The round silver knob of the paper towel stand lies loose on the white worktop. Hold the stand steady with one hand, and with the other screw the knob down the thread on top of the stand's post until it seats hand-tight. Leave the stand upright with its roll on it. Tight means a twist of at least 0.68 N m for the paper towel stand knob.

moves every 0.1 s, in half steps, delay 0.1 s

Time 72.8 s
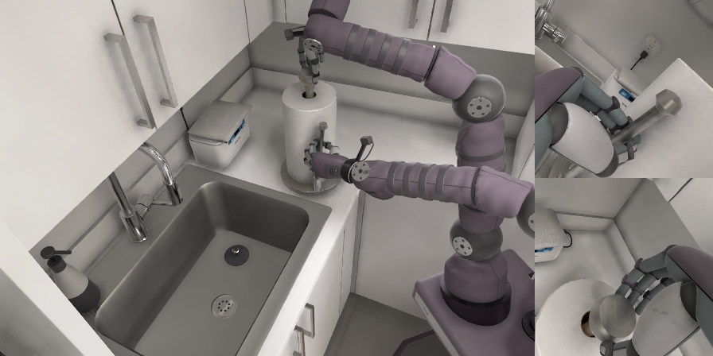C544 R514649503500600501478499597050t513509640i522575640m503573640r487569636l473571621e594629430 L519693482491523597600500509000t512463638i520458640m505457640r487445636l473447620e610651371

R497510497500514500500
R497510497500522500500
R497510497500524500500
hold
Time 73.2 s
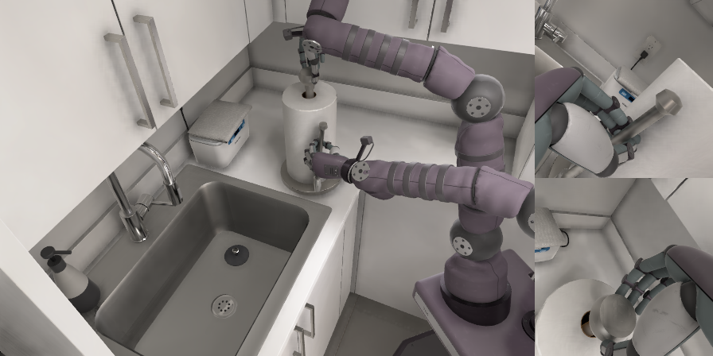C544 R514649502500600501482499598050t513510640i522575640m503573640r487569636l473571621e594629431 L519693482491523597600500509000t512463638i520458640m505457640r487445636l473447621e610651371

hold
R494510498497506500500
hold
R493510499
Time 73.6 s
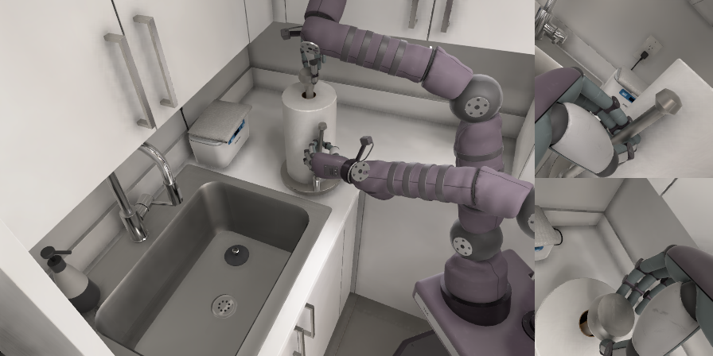C544 R514649502500600501487499599049t514510640i521575640m503572640r487569636l473571621e593629431 L518693481491523597600500509000t512463638i520458641m505456640r487445636l473447621e609651371

hold
hold
R500498497500500500500
hold
hold
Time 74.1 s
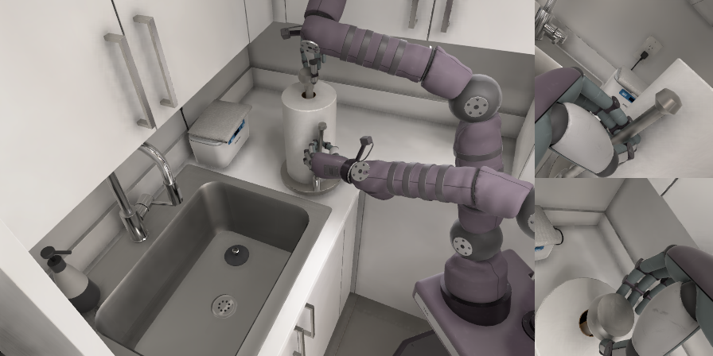C544 R514649502500600501486499599049t515510640i521575640m503571640r487569636l473571621e593629432 L518693481491523597600501509000t512463638i520458641m505456640r487445636l473447621e609651371

Rt515530493i498481495m500495498
hold
R501498498500500500500
hold
Rt511530493m501497499 Lt505476489m500507496
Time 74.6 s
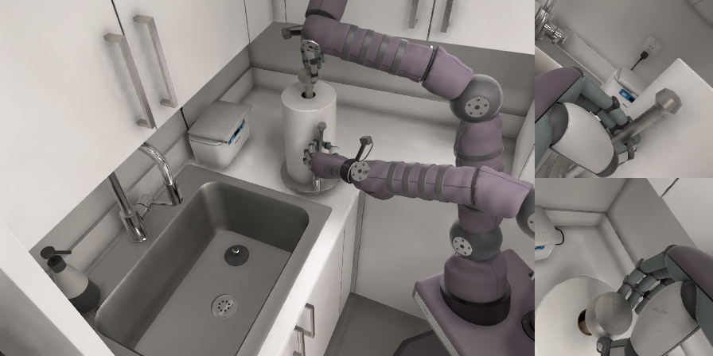C544 R515648502501600501485499599047t518510640i520576640m503570640r487569636l473571621e594629431 L518693481491523597600500509000t512463638i520458641m505456640r487445636l473447621e609651370

Li499515492m500506496
Lt505477489i499514492
Rt508525495i499483496
Rt503510499i499493499m500499500 Li503516491
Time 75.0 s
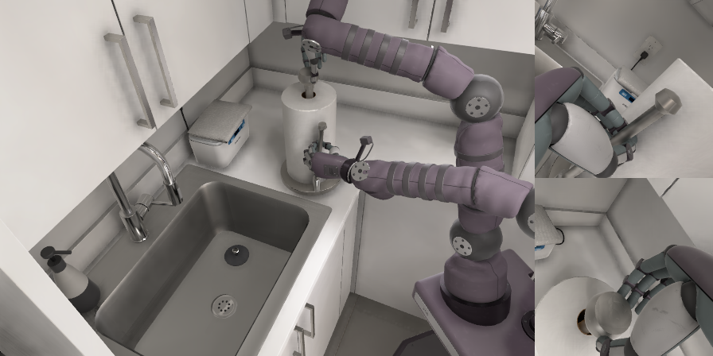C544 R515648502501600501484499599047t519511640i520576640m503570640r487569636l473571621e594629431 L518693481491523597600500509000t511463637i515456641m504456640r487445636l473447621e609651370

Rt500499500i500501500m500501500r500501500l500501500 Lt507475490
Rt501497500i500503500m500503500r500503500l500503500 Li502517491m500507496
Rt502496500i500505500m500505500r500505500l500505500
Rt501486499i501514500m500515500r500514500l500514500
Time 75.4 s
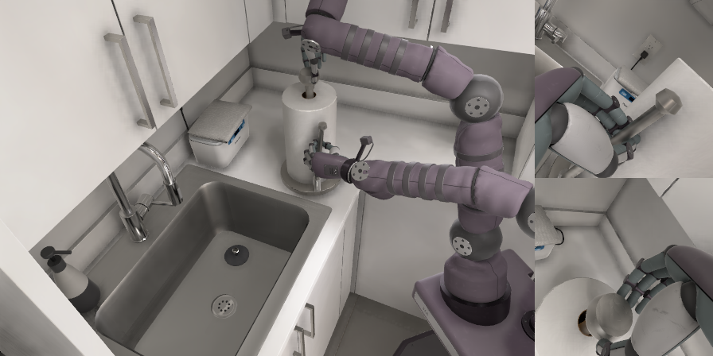C544 R514648502501600501485499599053t518507640i520578640m503573640r487571636l473573621e594629431 L518694482491523597600500509000t512462637i520458640m503456640r487445636l473447621e610651371

Rt498482499i501514500m501518500r500515501l500519500 Lm501507496l499502499
Rt497489499i501507500m501513500r500515500
Rt497498500
R503498497l500502500 Ll501502500
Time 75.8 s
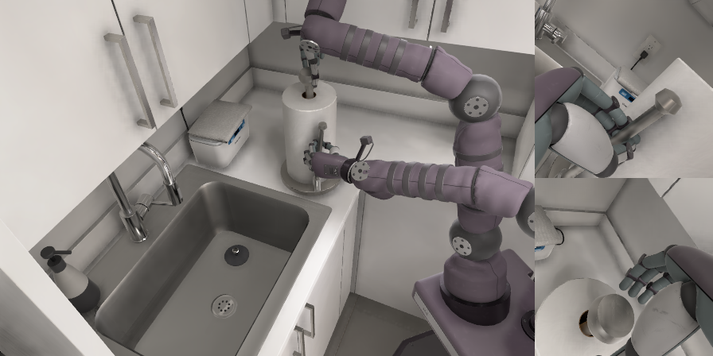C544 R514649502501600501485499599084t516491639i521591641m504590640r487588636l473592621e594629431 L518693482491523597600501509000t512462637i520458640m503456640r487445636l472446620e610651371

Rm500500501
R500502497500506500500
R496504499499512502500
R494506501499514502500
hold
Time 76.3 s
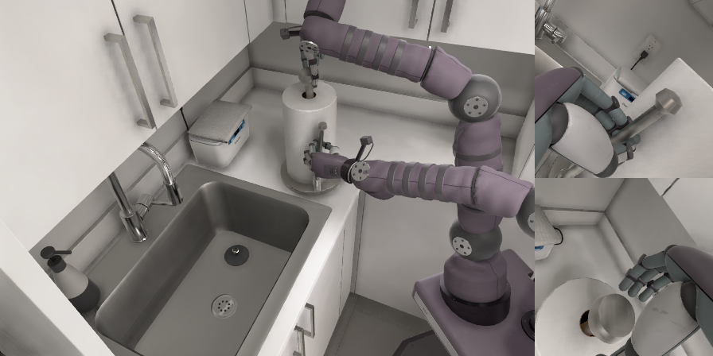C544 R514649502501600501488499599082t515493639i521590641m504590641r487591636l473593621e593629431 L518694482491523597600500509000t512462637i520458640m503456640r487445636l473446621e610651371

R500500497
hold
hold
hold
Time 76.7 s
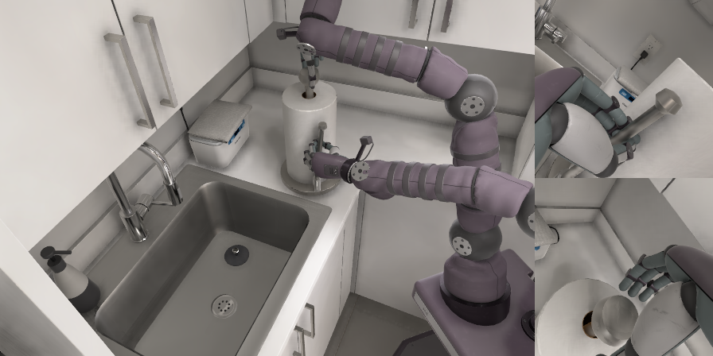C544 R513650502500600500492500600082t515493639i521590641m504590641r487591636l473593621e592630433 L518694482491523597600500509000t512462637i520458640m503456640r487445636l473446621e610651371

R500498497502496494500
R498498496507492488500
R495498493513484477500
R495500493518480468500
R494500492520476462500
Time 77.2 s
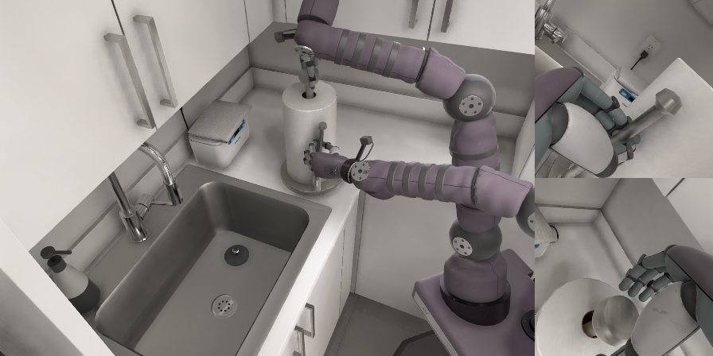C544 R513650502505600503488497599082t515493639i521590641m504590641r487591636l473593621e591630433 L518694482491523597600500509000t512462637i520458640m503456640r487445636l473446621e610651371

R492502491522476461500
R493502489523474459500
R493504489524474461500
R496508489523474459500
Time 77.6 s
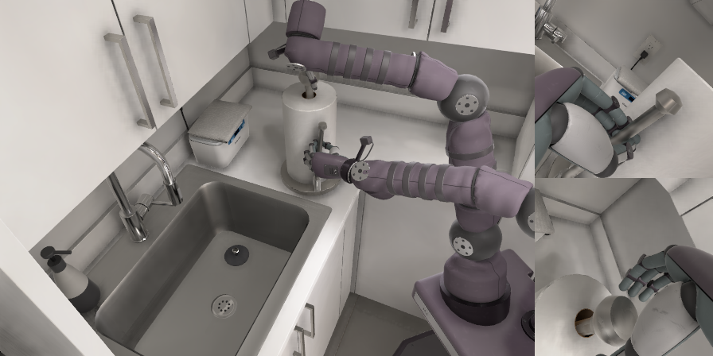C544 R512650502524596516475490596082t515493639i521590641m504590641r487591636l473593621e589631435 L518694482491523597600500509000t512462637i520458640m503456640r487445636l473446621e610651371

R499514492523474459500
R502518494523474459500
R507520495522474461500
R510522498522474461500
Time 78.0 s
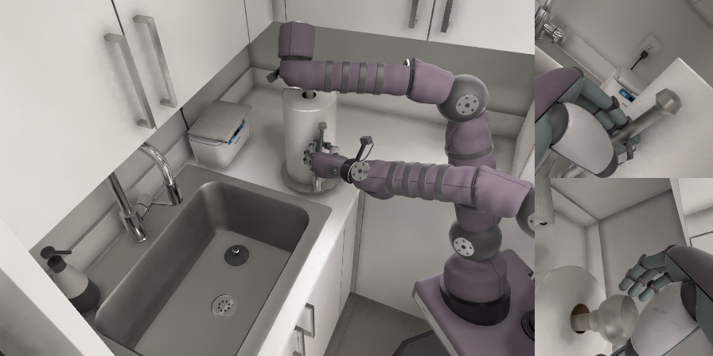C544 R512651502541585532458486590082t515493639i521590641m504590641r487591636l473593621e589631435 L518694482491523597600500509000t512462637i520458640m503456640r487445636l473446621e610651371

R513522500522476461500
R516522503523476459500
R516520505523474459500 Lr500503499
R518518507523474459500
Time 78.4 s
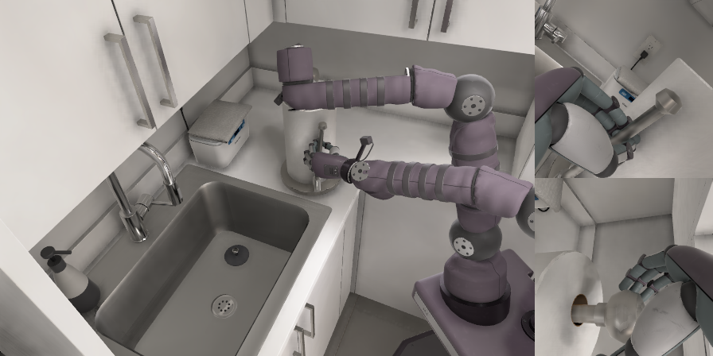C544 R514654503552570548444486581082t515493639i521590641m504590641r487591636l473593621e592630433 L518694482491523597600500509000t512462637i520458640m503456640r487445636l473446621e610651371

R519516508522474461500t500507500i500494500m500494500r500494500l500495500
R519512508522474461500t500504501i500498500m500499500l500494500 Lr501504498
R518508510522474461500t500513501i500494500m500497499r500495500l500494500
R515504507521476465500t500504500i500495500m500495500r500495500l500496500
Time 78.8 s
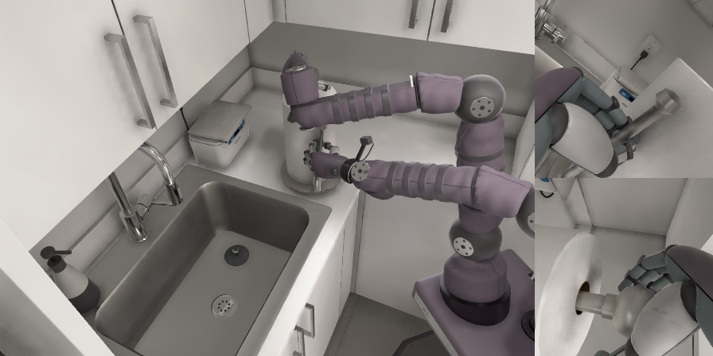C544 R517656505558551564430490571074t515498640i521586641m504587641r487586636l473589621e595628429 L518694482491523597600500509000t512462637i520458640m503456640r487445636l473446621e610651371

R511502506518480468500m500495500r500495500l500496500
R509500505516484474500t500500499i500496500m500495500l500496500e509494479 Lr500503499
R506498502512488479500t500501500i500498500m500499500
Rt500513500i500492499m500496499l500499500
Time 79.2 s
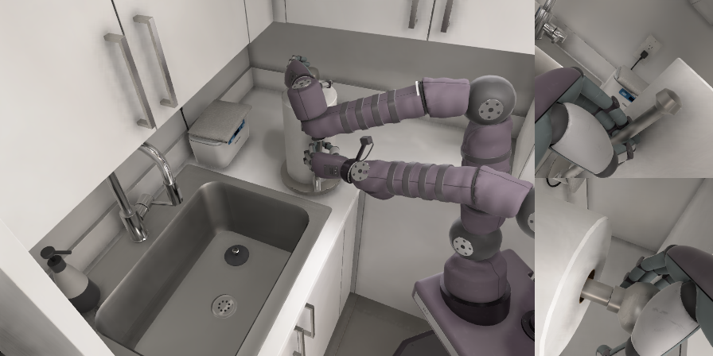C544 R518656507557533575421497562064t515503640i521581641m504582641r487580636l473584621e598627426 L518694482491523597600500509000t512462637i520458640m503456640r488445636l473446621e610651371

Rt500501500i500499500m500498500
Rt500507500i500496500m500497500 Lr501504498
Rt500499500i500496501m500496501r500495500l500496500
Ri500495500m500495500
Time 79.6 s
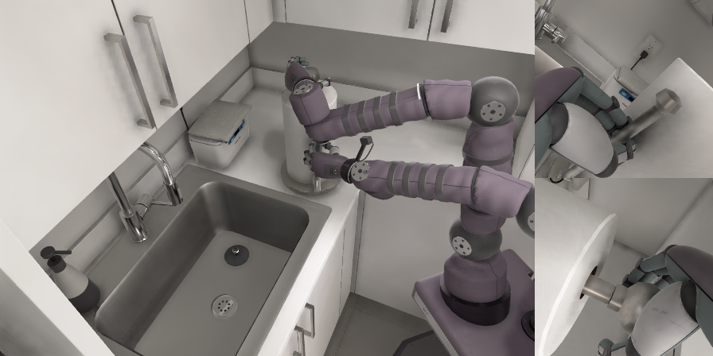C544 R518655507557528578419500559055t515509640i521577640m504579640r487580636l473583621e598627424 L518694482491523597600500509000t512462637i520458640m503456640r487445636l473446621e610651371

Rt499500500i500495500m500495500r500495500l500495500 Lr500503499
Rt500501500i500494500m500495500r500495500l500495500
Rt500502500m500495500r500495500l500495500
Rt500502500i500495500m500495500r500495500l500495500
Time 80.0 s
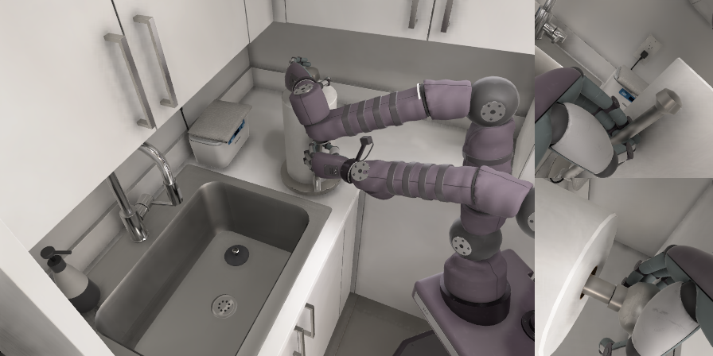C544 R518655507557528578419500559046t515510640i521570641m504573641r487574636l473577621e598627424 L518694482491523597600500509000t512462637i520458640m503456640r487445636l473446621e610651371

Rt500497500i500494500m500495500r500495500l500495500
Rm500495500r500495500l500495500
Ri500495500m500495500r500495500l500495500
Ri500494500m500495500r500495500l500495500
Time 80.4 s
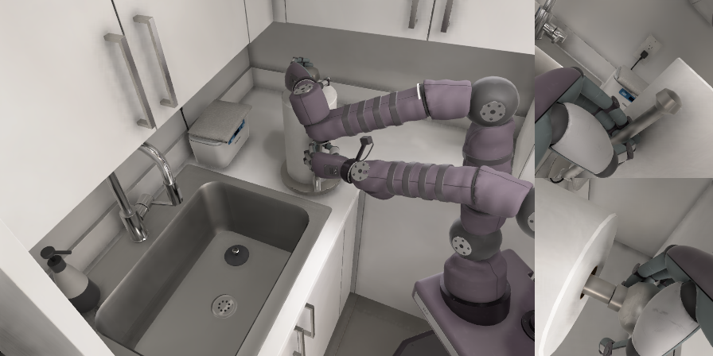C544 R518655507557528578419500559040t515509640i521563641m504566641r487567636l473570621e598627424 L518694482491523597600500509000t512462637i520458640m503456640r487445636l473446621e610651371

Ri500494500m500495500r500495500l500495500
Ri500494500m500495500r500495500l500495500
Ri500500499m500495500r500495500l500495500
R504498498m500495500r500495500l500495500
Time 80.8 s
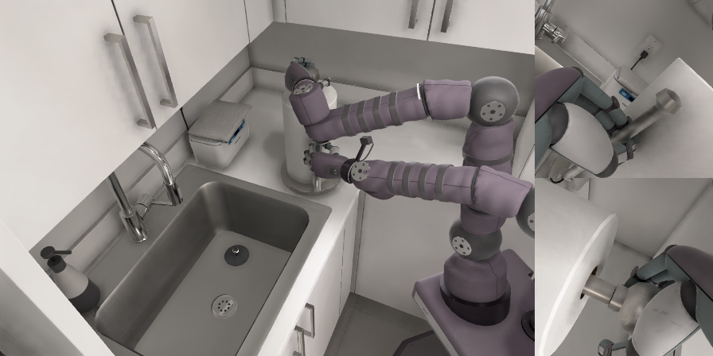C544 R518656507557528578419500559035t515508640i521557641m504560641r487561636l473564621e598627425 L518694482491523597600500509000t512462637i520458640m503456640r487445636l473446621e610651371

R504498498500498500500i500501500m500495500r500495500l500495500
Rm500495500r500495500l500495500
Ri500501500m500495500r500495500l500495500
Rm500495500r500495500l500495500
